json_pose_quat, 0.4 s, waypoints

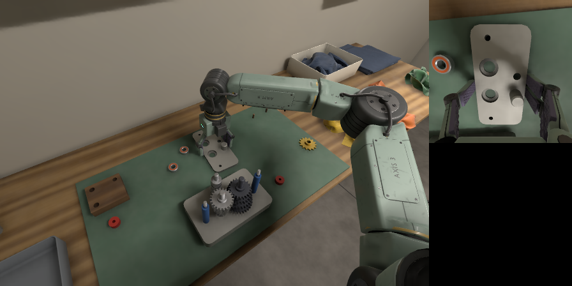R 760 -39 862, 0 0 -100, -10 -100 0, 92. Base. Camera 369 227 1421, 54 -37 -75, -55 -83 1
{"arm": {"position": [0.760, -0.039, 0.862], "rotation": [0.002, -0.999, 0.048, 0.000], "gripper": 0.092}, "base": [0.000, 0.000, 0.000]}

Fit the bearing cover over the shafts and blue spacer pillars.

{"arm": {"position": [0.725, -0.024, 0.940], "rotation": [0.001, -0.987, -0.159, 0.001], "gripper": 0.080}}
